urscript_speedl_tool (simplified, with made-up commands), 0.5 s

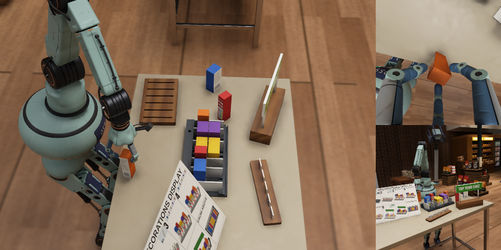R -240 1269 983, 0 100 0, -31 0 -95, 51, tips 0 -34 147, 29 17 147, -29 17 147. Base. Camera 1389, -2 75 66, 100 2 0

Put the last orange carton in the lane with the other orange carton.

speedl(in_tool([0.000, 0.000, 0.002, 0.00, 0.00, 0.00]), a=5)
rq_move(183)
set_thumb([0.000, 0.011, -0.001])
set_index([-0.009, -0.005, 0.000])
set_middle([0.011, -0.006, 0.000])
set_base([0.000, 0.000, 0.000])
